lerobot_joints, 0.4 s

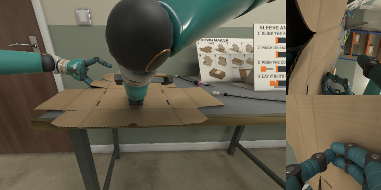R joints 117 36 -102 125 -153 95 124, 512 -3 832, 84 4 -55, -55 -2 -84, 0, tips 0 -5 143, 12 4 144, -12 4 144. L joints 78 49 -40 55 -39 72 -89, 642 118 868, 4 -97 -24, 0 -24 97, 72, tips 0 44 145, 12 -43 147, -12 -46 147. Torso joints 378. Base. Head -4 20. Camera 187 -6 942, 94 -6 -34, -7 -100 0
{"right_j1.pos": 117.4, "right_j2.pos": 35.6, "right_j3.pos": -102.5, "right_j4.pos": 124.9, "right_j5.pos": -152.7, "right_j6.pos": 94.7, "right_j7.pos": 123.7, "right_grip.pos": 0, "right_thumb_x.pos": 0.0, "right_thumb_y.pos": -5.2, "right_thumb_z.pos": 142.9, "right_index_x.pos": 11.5, "right_index_y.pos": 4.3, "right_index_z.pos": 143.8, "right_middle_x.pos": -11.5, "right_middle_y.pos": 4.4, "right_middle_z.pos": 143.9, "left_j1.pos": 77.9, "left_j2.pos": 49.5, "left_j3.pos": -39.9, "left_j4.pos": 54.9, "left_j5.pos": -39.3, "left_j6.pos": 72.3, "left_j7.pos": -88.9, "left_grip.pos": 57, "left_thumb_x.pos": 0.0, "left_thumb_y.pos": 44.0, "left_thumb_z.pos": 145.5, "left_index_x.pos": 11.5, "left_index_y.pos": -43.2, "left_index_z.pos": 146.8, "left_middle_x.pos": -11.5, "left_middle_y.pos": -46.3, "left_middle_z.pos": 146.7, "t1.pos": 378.0, "forward.pos": 0.0, "left.pos": 0.0, "turn_left.pos": 0.0, "pan.pos": -3.9, "tilt.pos": 20.1}

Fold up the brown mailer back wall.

{"right_j1.pos": 117.0, "right_j2.pos": 35.5, "right_j3.pos": -102.9, "right_j4.pos": 124.4, "right_j5.pos": -153.3, "right_j6.pos": 94.5, "right_j7.pos": 123.8, "right_grip.pos": 4, "right_thumb_x.pos": 0.0, "right_thumb_y.pos": -10.4, "right_thumb_z.pos": 145.5, "right_index_x.pos": 11.5, "right_index_y.pos": 12.8, "right_index_z.pos": 147.9, "right_middle_x.pos": -11.5, "right_middle_y.pos": 12.4, "right_middle_z.pos": 147.7, "left_j1.pos": 78.0, "left_j2.pos": 49.5, "left_j3.pos": -39.9, "left_j4.pos": 54.9, "left_j5.pos": -39.3, "left_j6.pos": 72.3, "left_j7.pos": -88.7, "left_grip.pos": 54, "left_thumb_x.pos": 0.0, "left_thumb_y.pos": 44.9, "left_thumb_z.pos": 145.7, "left_index_x.pos": 11.5, "left_index_y.pos": -43.4, "left_index_z.pos": 146.5, "left_middle_x.pos": -11.5, "left_middle_y.pos": -39.7, "left_middle_z.pos": 146.2, "t1.pos": 377.9, "forward.pos": 0.1, "left.pos": -0.2, "turn_left.pos": 0.0, "pan.pos": -3.9, "tilt.pos": 20.1}
